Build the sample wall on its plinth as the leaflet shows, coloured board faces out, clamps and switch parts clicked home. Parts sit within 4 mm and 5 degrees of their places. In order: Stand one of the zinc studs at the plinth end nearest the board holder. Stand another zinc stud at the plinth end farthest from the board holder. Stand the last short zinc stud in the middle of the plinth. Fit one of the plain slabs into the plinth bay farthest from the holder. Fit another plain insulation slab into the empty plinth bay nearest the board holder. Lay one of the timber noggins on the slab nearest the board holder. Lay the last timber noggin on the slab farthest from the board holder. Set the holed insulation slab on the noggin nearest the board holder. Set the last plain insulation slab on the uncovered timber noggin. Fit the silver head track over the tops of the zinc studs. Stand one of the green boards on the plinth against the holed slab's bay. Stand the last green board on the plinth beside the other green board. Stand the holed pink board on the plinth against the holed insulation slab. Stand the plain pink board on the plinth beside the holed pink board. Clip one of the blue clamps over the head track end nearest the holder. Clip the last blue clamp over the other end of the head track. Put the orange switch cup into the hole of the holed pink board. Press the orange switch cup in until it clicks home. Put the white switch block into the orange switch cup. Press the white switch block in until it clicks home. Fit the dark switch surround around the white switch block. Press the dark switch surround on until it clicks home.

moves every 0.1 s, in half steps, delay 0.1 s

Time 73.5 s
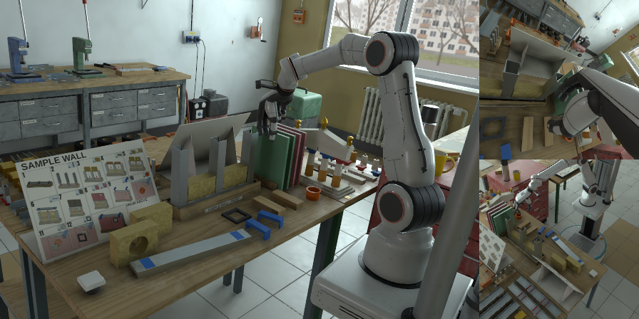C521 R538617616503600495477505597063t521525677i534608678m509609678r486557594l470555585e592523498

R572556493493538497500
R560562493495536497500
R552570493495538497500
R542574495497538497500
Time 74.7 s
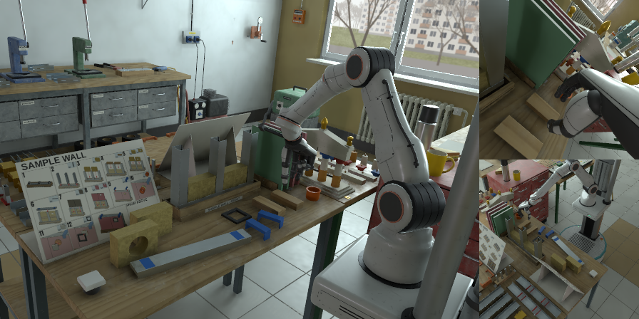C521 R563662620498600497560504580063t521525677i534608678m509609678r486557594l470555585e584536516

R483546528503518497500
R492522512
hold
R501498496502500500500
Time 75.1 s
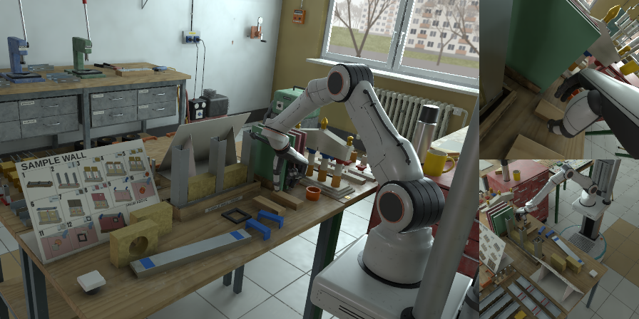C521 R559672627499600499570501571063t521525677i534608678m509609678r486557594l470555585e578547525

hold
hold
hold
R500516500
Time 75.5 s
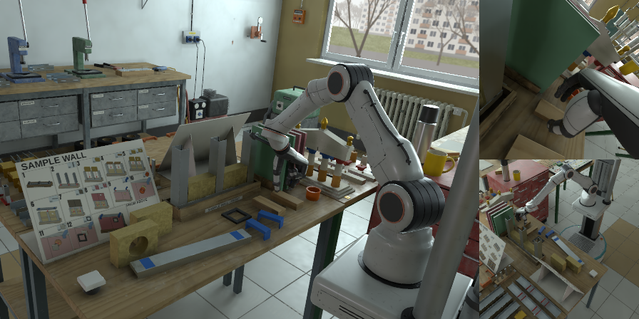C521 R559672627500600500570501571063t521525677i534608678m509609678r486557594l470555585e578547524

R500532502500498500500
R502540500
R502538500
R502534498
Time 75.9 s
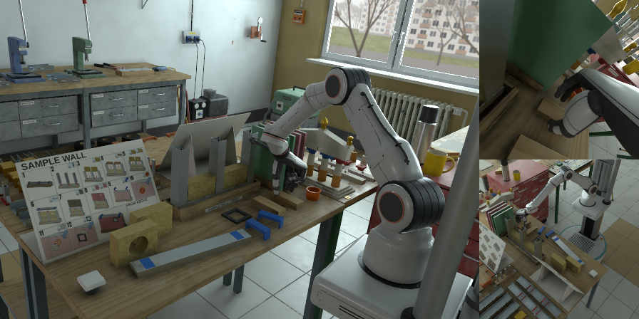C521 R559678627500600499570501572063t521525677i534608678m509609678r486557594l470555585e577550527

R500526498
R500512498
hold
hold
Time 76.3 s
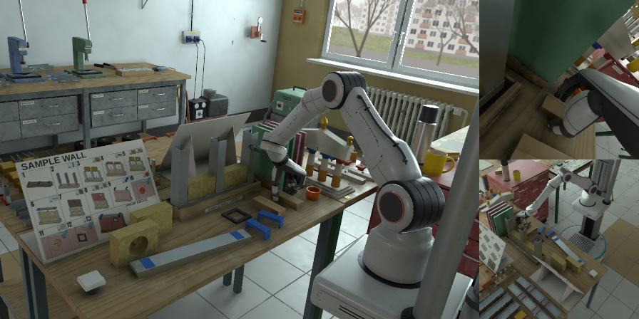C521 R559684627500600500570501572063t521525677i534608678m509609678r486557594l470555585e576553529

Rt500503500i500497500m500497500
Rt500505500i500495500m500494500
Rt500505500i500495500
Rt500505500i500495500m500494500
Rt500504500i500495500m500494500
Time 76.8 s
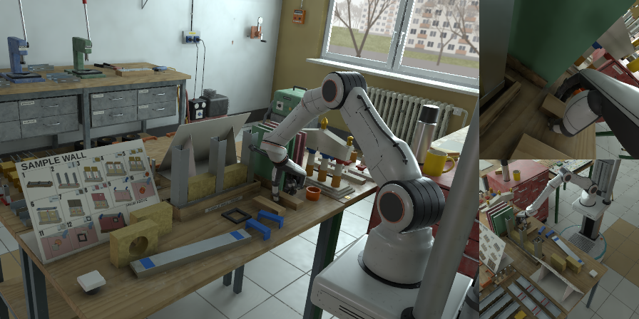C521 R559684627500600500570501572054t521529677i534604678m509604678r486557594l470555585e576553529

Rt500504500i500495500m500494500
Rt500504500i500495500m500494500
Rt500504500i500495500m500498500
Rt500499500i500495500
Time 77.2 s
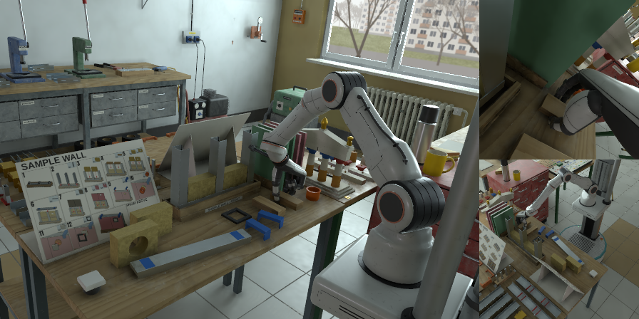C521 R559684627500600500570501572044t521532677i534598678m509597678r486557594l470555585e576553529

Rt501511498i499496499m500494498r500500499l500500499
Rt502524494i498491497m499488495r500500496l501500496
Rt503534490i498487496m499485494
R502494498r500500496l501501496
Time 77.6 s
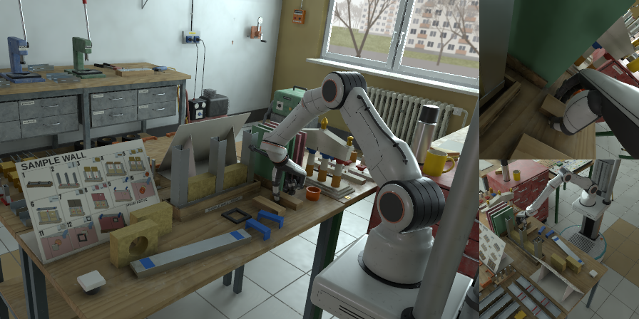C521 R559684627500600500570501572041t522533677i533596678m509596678r486557592l470555583e576553529

R501474496500498500500i499485496m499484495r500500496l501501496
R504452491498496502500t502531491r500500496
R511434473493486504500i498485496r500501496l500501497
R517426455485476507500r499501496l500501497
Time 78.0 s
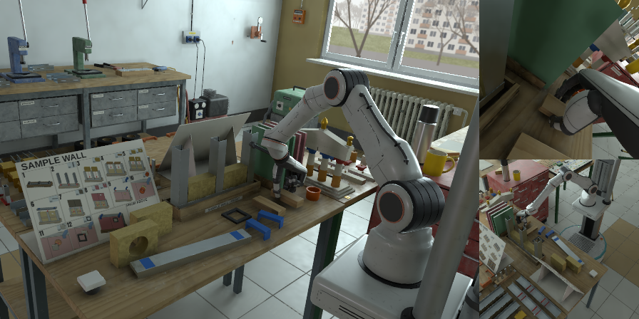C521 R560680626499600499569501573040t522535676i534596678m509596678r486557587l470556578e577550527

R518424449483472508500
R513424448485468507500m500484494r499501496l500501497
R501424459489466506500
R490420471493464506500
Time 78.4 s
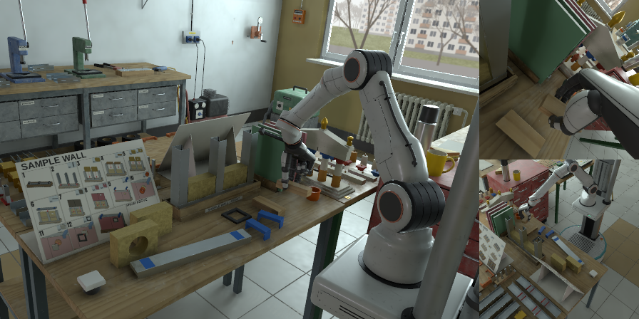C521 R563664616496599489552512585040t522535676i533596678m509596678r486558583l470558575e586535515

R477418487495464503500r500502498l500501498
R467416497496464501500
R458414503498464500500
R453414508500464500500
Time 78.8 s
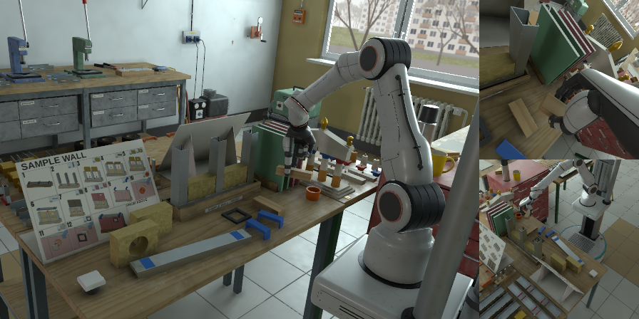C521 R558646612497599484527516595040t522535676i533596678m509596678r486560580l469559572e591527505

R445414512502464500500
R441418512502464500500
R435422514502464502500
R432426517505464503500
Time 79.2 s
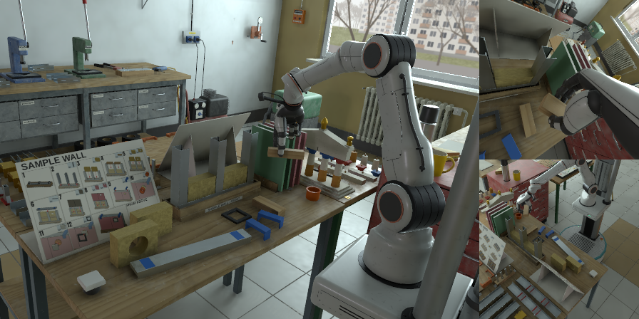C521 R547628614503599486500514599040t522535676i533596678m509596678r486560579l469559572e591525502

R427432520505466503500
R419440523505466503500
R418452526505466505500
R416464526505466505500
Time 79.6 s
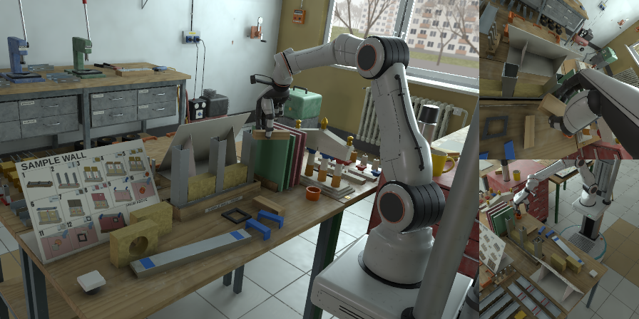C521 R531614619505599490474511596040t522535676i533596678m509596678r486560579l469559572e587527504

R421478523506466507500
R428490519506464507500
R435502520506464509500
R441512521506466509500
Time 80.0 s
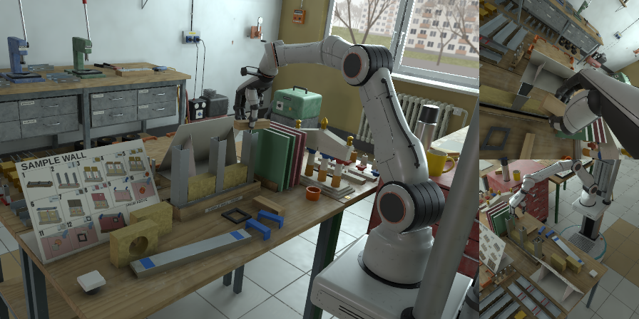C521 R513608624505600495448507585040t522535676i533596678m509596678r486560579l469559572e582534511

R453522518506472509500
R464526514504478509500
R481518508503488505500
hold
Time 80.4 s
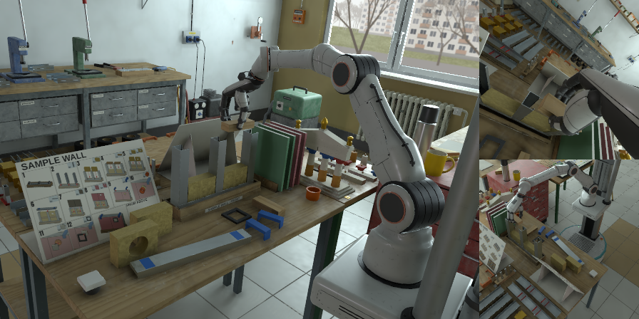C521 R502613628501600499430502572040t522535676i533596678m509596678r486560579l469559572e578540518

R500498498
hold
R502498498500500502500
hold
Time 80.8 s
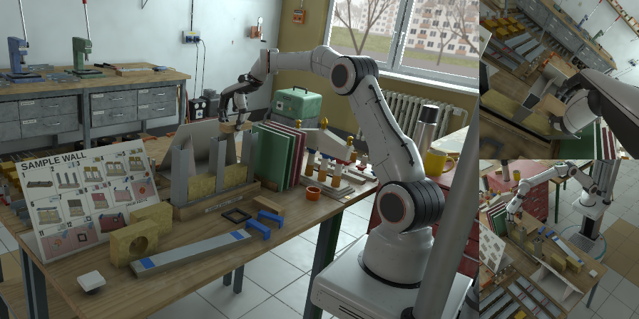C521 R501613629500600499429500571040t522535676i533596678m509596678r486560579l469559572e578541519

Rt501531491r500501500
hold
R502500498
R502506498498500502500
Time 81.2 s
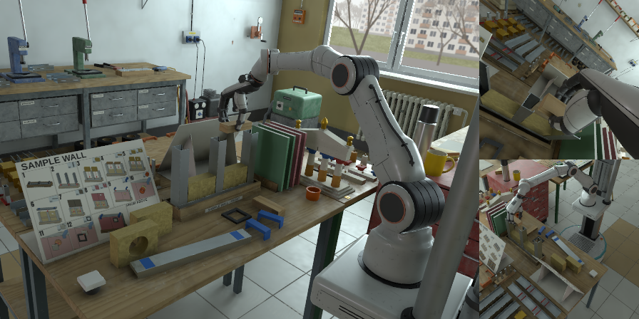C521 R501613629499600500429500570040t521535676i533596678m509596678r486561579l469559572e578541518

R502512498495502507500
R504516499493502508500
R504516499495500505500
R502512500
